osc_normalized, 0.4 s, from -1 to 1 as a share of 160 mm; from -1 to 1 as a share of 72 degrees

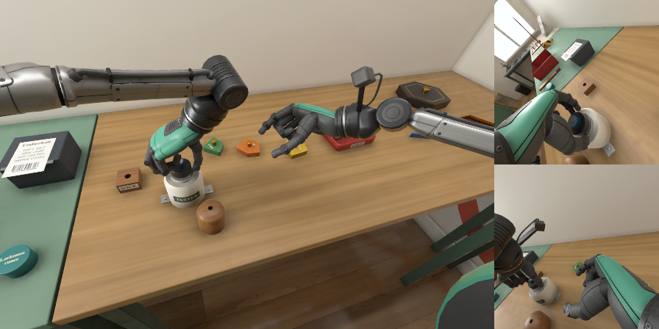R 476 -192 971, -2 82 -57, 100 2 -1, 39, tips 15 9 125, 15 84 126, 6 44 74, -10 40 66, -22 39 59. L 497 1 919, 0 -2 -100, -19 -98 2, 51, tips 15 -14 124, 24 -79 125, 6 -80 126, -10 -40 66, -21 -39 59. Base. Head -17 39. Camera 142 -25 1284, 65 -23 -73, -29 -96 4

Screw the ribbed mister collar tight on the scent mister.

[0.000, 0.000, 0.000, 0.000, 0.000, 0.000, 0.18, 0.000, 0.000, 0.000, 0.000, 0.000, 0.000, 0.000, 0.000, 0.000, 0.000, 0.000, 0.000, 0.000, 0.000, 0.000, 0.000, 0.002, 0.000, 0.003, 0.004, 0.087, 0.47, -0.002, -0.053, -0.004, -0.005, 0.027, 0.002, 0.000, 0.029, -0.004, 0.000, 0.000, -0.007, 0.000, 0.000, 0.000, 0.000, 0.000, 0.000, 0.000, 0.000]
